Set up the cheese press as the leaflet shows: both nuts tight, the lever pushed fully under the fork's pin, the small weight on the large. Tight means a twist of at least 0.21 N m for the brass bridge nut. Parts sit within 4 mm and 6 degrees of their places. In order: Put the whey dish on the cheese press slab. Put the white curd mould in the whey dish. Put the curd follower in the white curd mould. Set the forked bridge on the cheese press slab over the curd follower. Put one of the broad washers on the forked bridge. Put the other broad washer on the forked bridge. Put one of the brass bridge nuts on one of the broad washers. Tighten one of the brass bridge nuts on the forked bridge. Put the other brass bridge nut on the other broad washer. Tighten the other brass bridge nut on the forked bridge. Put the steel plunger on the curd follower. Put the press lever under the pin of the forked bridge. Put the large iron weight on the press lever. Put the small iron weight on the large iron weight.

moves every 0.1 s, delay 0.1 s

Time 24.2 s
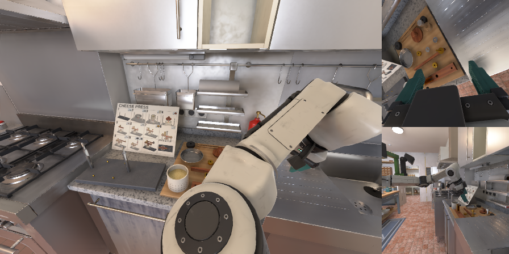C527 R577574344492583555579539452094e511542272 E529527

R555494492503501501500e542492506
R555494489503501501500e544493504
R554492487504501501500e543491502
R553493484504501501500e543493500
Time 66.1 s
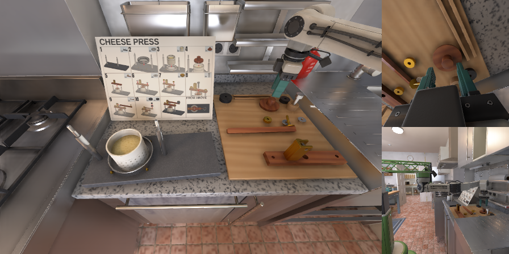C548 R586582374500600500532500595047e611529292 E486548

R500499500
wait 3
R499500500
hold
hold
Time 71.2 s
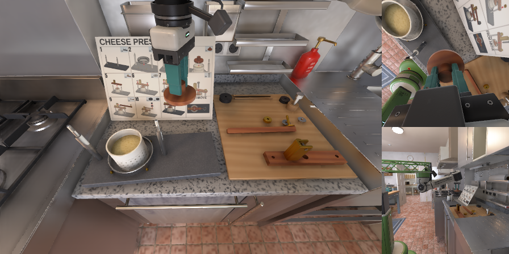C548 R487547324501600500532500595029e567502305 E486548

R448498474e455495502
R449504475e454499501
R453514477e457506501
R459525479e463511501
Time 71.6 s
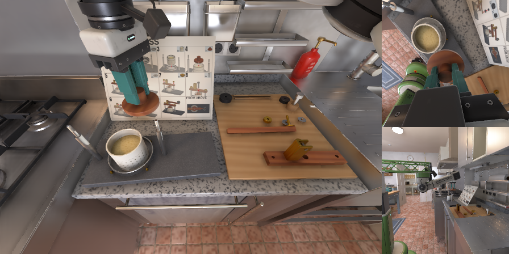C548 R465548313501600500532500595029e547501306 E486548

R470538485e474519503
R481544490e484523504
R491538496e493520504
R497526499
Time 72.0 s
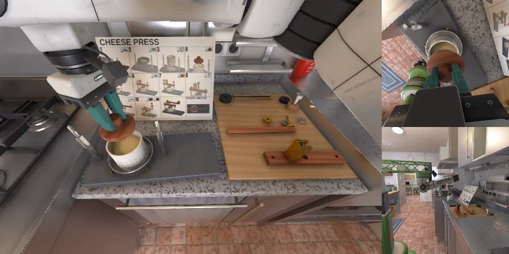C548 R454564307501600499532500595029e539509307 E486548

R500512500
hold
hold
hold
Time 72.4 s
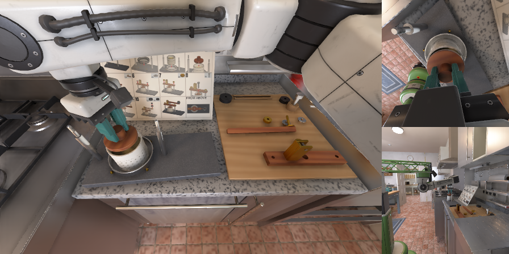C548 R453569307500600500532500595029e539511307 E486548

hold
R501499500
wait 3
R501503499
R501506498
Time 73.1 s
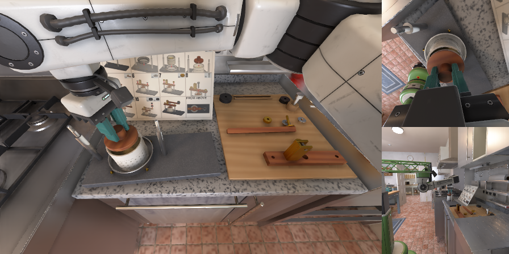C548 R454569307500600500532500595029e540512307 E486548

R500508499
R500509500
R500512500
R501514500
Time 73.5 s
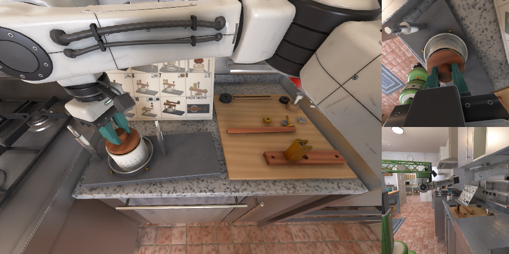C548 R454572307500600500532500595029e540514308 E486548

R500513500
R500511500
R500506499
hold
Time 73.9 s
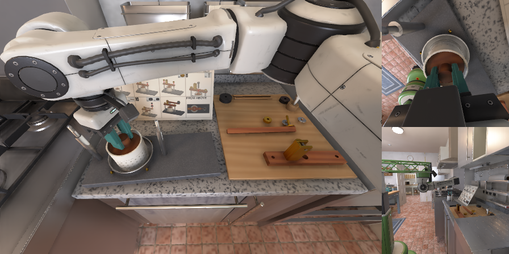C548 R454578307500600499532500595029e540517308 E486548

hold
hold
R500500500500500501514
hold
hold
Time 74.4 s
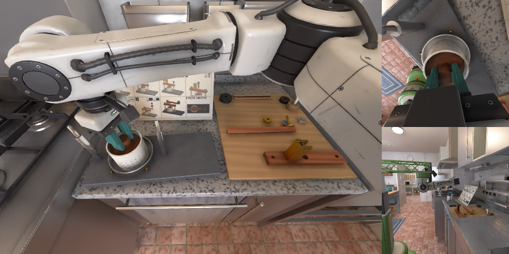C548 R454578307500600499532501595029e540517308 E486548

hold
hold
hold
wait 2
R500492500500500500511
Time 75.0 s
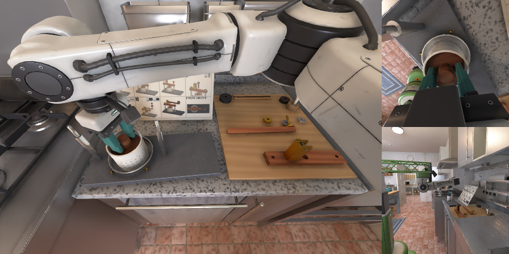C548 R454578307499600499532501595043e540517308 E486548

R501481500e500486498
R504466500e503476496
R509456500
R520454499500498500500
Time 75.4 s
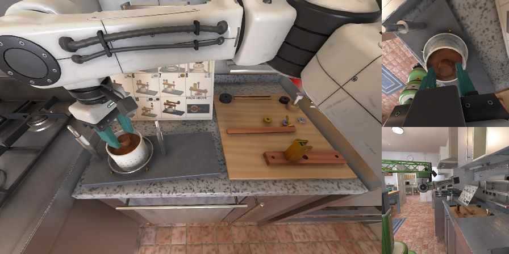C548 R455568307499600500532501595052e542509307 E486548

R532459499500497499500
R544471500500497499500
R551483500500497500500e550489497
R555493499500496500500e554494495
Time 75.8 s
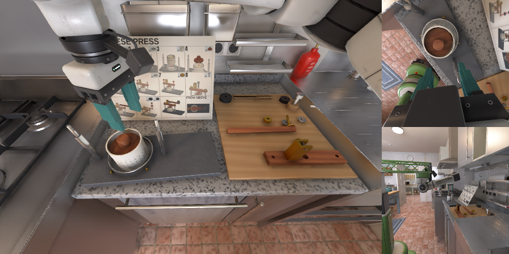C548 R470553307500600500529500596054e558502306 E486548

R556499499500496500500e555500493
R556503499499496499500e554506491
R556503499499496499500e553507488
R556504499500496500500e553509484
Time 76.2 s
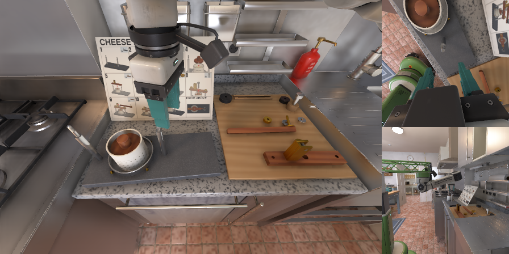C548 R493553307500600500523500597054e582504302 E486548

R556505500500496500500e553511481
R556506500500496499500e550511478
R555506499500496499500e549513475
R555506499500496500500e548514471
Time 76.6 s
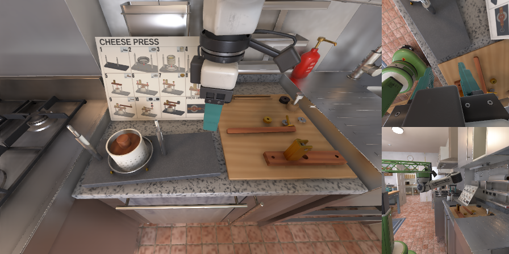C548 R517555307500600500517500599054e604509293 E486548

R555507500500496500500e546516468
R555507500500496499500e544505462
R555508499499496499500e541497457
R555508499500496499500e538502456
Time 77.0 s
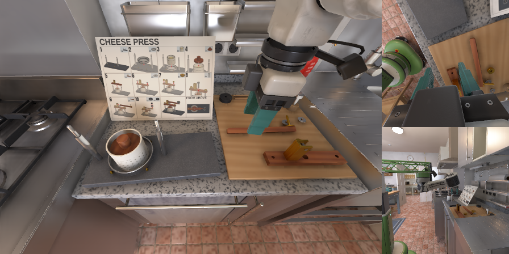C548 R540558307499600500511500599054e623512278 E486548

R555509500500496500500e534515458
R555509500500496500500e531510455
R555510499500496499500e526499453
R554512499500496499500e522504456
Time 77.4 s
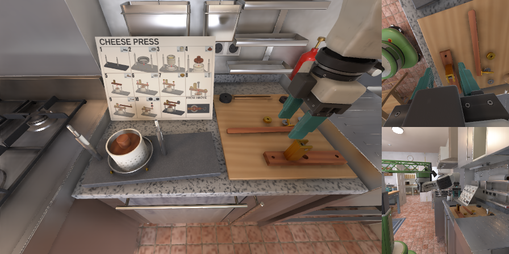C548 R564562307499600500505500600054e637515258 E486548

R553516500500496500500e519517460
R549524500500496500500e516524464
R544531499500497499500
R534538500500498499500
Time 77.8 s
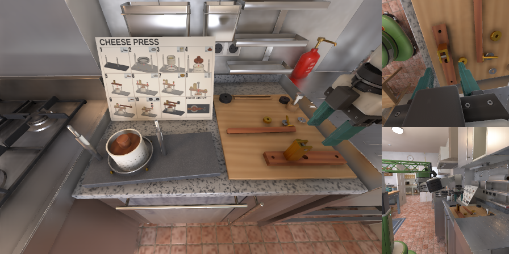C548 R585570307499600500499500600054e644524243 E486548

R524542500
R513536500500499499500
R505524500
R501511500
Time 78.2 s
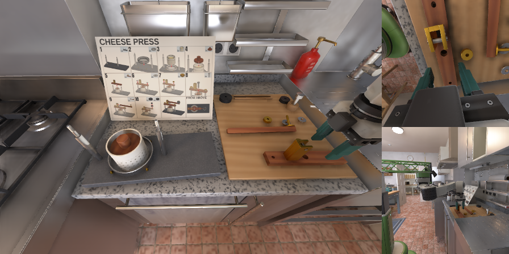C548 R594586307500600500497500600054e645535238 E486548

R500503500501500500500
hold
hold
R499505500
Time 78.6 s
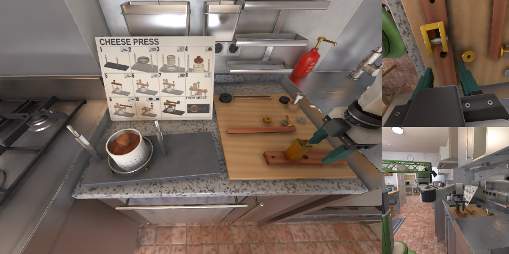C548 R594588307500600500497500600054e645536238 E486548

R498512500
R498518500
R499521500
R500519500e499509499
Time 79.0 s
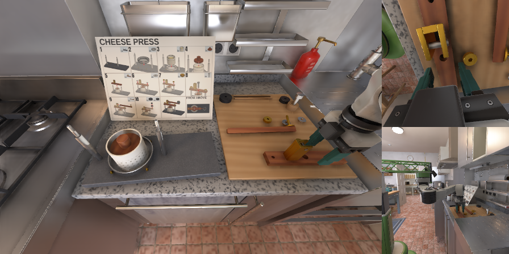C548 R594593307500600500497500600054e645540238 E486548

R500514500
R501507500
R500503500
R500500500
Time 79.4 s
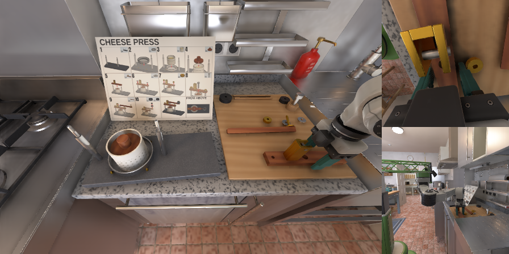C548 R594599307500600500497500600054e645542238 E486548

R500500500500500500478
R500499500
hold
hold
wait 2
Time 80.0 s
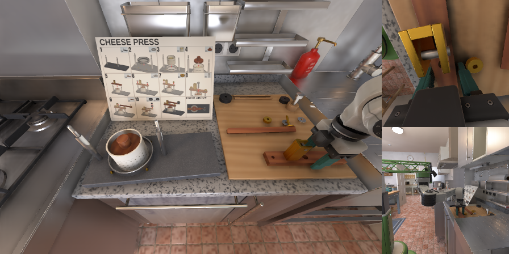C548 R594599307500600500497500600043e645542238 E486548

R500500500
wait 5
R500501500
hold
hold
R499493500
R498482500
R492466500
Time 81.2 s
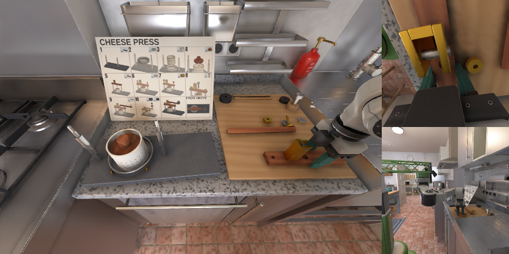C548 R594597307500600500497500600042e645540238 E486548

R485454500
R474452501e497467521
R465455501
R457462501500499501500
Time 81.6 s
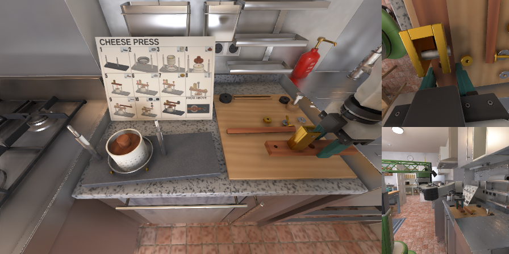C548 R586579308501600500497500600042e643528246 E486548

R453467500
R450472500499499500500e481475540
R449476501e477474541
R447478501500499501500e474476540
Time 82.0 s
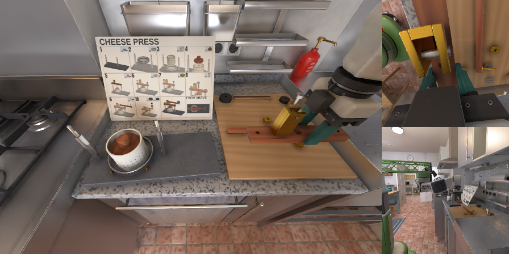C548 R566566307501600500496500600042e635517263 E486548

R447479500e470478539
R446480500500499501500e467479539
R446482501e463479538
R446483501500499501500e459480536
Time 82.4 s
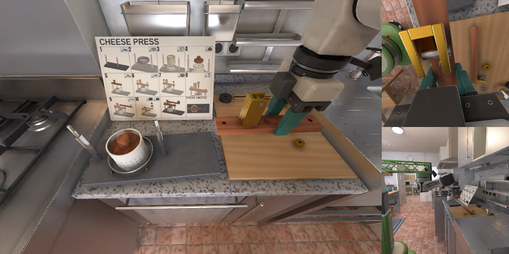C548 R543558307501600500495500600042e621508279 E486548

R446484501500499501500e457482533
R445485501e454484531
R445486500500499500500e453484528
R445487500500498500500e451486525
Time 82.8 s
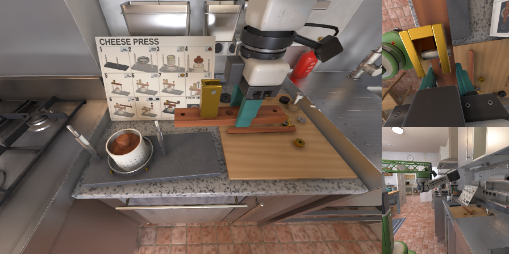C548 R520552308500600500494500600042e601500292 E486548

R444488500e450489522
R444490501501499501500e449491519
R444491501e448492516
R444491500500499501500e447494513
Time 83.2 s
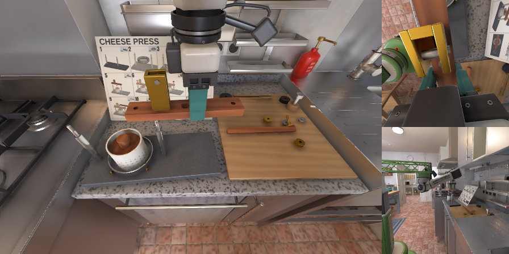C548 R496548308501600500492500600042e578496301 E486548

R444492500e447497510
R445494501500499501500e446499507
R446498501501499501500e448501504
R454507501501499501500e456505503
